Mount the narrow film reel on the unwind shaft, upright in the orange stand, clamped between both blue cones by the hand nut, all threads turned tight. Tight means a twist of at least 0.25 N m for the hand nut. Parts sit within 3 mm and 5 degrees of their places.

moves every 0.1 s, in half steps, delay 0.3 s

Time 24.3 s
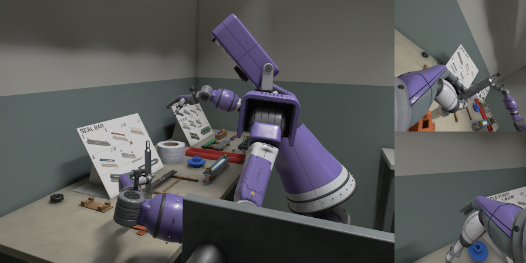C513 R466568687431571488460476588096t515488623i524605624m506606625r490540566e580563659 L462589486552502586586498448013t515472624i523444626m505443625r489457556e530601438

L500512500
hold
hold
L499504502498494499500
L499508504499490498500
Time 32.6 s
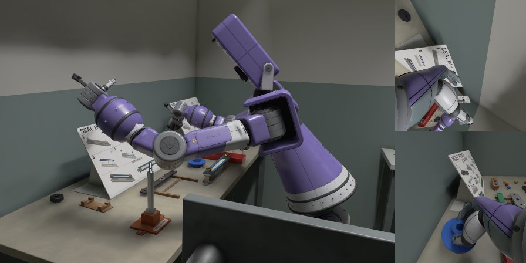C513 R459601697443580518540508591036t515522624i523572625m506573625r490542556e546581644 L418530543525466591547422458084t515503625i524404626m506403626r490460566e481563468

R485436406481490524500
R487436407481492522500e484504489
R485438406481492522500e479504486
R484438402481490524500e474506480
R484442402481490524500
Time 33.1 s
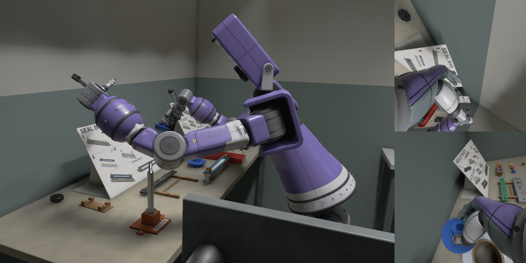C513 R455583671426567500528531591036t515522624i523572625m506573625r490542556e546584643 L418530543525466591547422458084t515503625i524404626m506403626r490460566e481563468

R484444400481490524500
R484446400481490524500
R484448400480490526500e463510463
R483450398480490526500e463508461
R482452400481490524500e462508458
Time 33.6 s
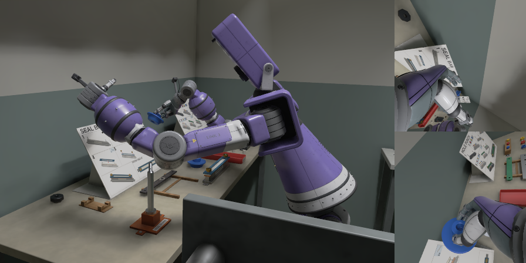C513 R450566644414549484512550586036t515522624i523572625m506574625r490542556e539586637 L418530543525466591547422458084t515503625i524404626m506403626r490460566e481563468

R482452400481490524500e461506454
R485452398481490524500e462508450
R485452398480490526500e464506444
R483452398480490526500e464506442
R483452398480492526500e465502440
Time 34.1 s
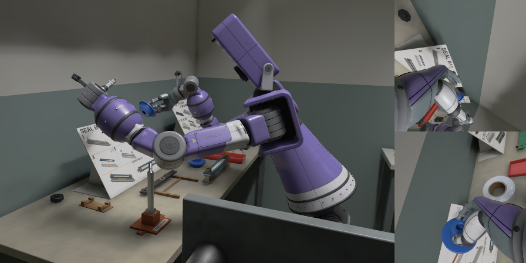C513 R445552616408524470492565576036t515522624i523572625m506574625r490542556e528588626 L418530543525466591547422458084t515503625i524404626m506403626r490460566e481563468

R481452397480492526500e467502439
R483452398482490526500e472500436
R484454400483490524500e476500437
R484454402481490524500e478498438
R488466426487492517500
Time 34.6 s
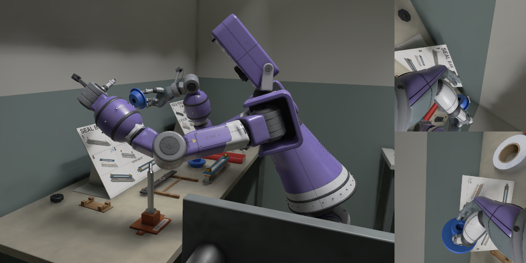C513 R440538588408495461470573562036t515522624i523572625m506574625r490542556e518589610 L418530543525466591547422458084t515503625i524404626m506403626r490460566e481563468

R491478452492496512500t503519495m499489497r500501500
R496488478494498507500
hold
hold
hold
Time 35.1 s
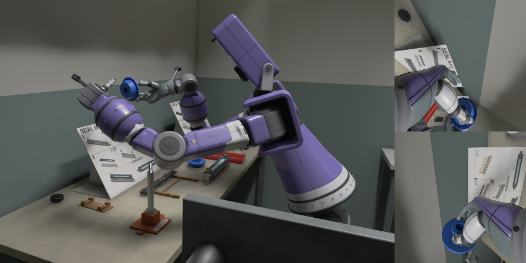C513 R436528568413476457454573551036t515522624i523572625m506573625r490543556e513588596 L418530543525466591547422458084t515503625i524404626m506403626r490460566e481563468

L513500514500498500500t500498500m500502500
L527500530501496498500t500497500i500502500m500503500
L539500546501496498500
L544498552500496500500
L540498551t500497501i500499500m500501500e505510497
